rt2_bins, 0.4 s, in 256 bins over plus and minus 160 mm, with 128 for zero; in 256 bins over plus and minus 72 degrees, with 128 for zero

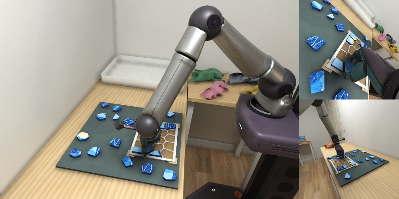R 493 118 36, -1 1 -100, 3 -100 -1, 27, tips 14 17 124, 15 75 125, 6 44 67, -10 42 60, -21 40 55. Base. Camera 401 736 659, 12 -84 -53, -98 -18 5

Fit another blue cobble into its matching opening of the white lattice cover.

0 128 128 128 128 128 129 172 128 120 129 128 135 129 128 128 128 128 128 128 128 128 128 128 128 128
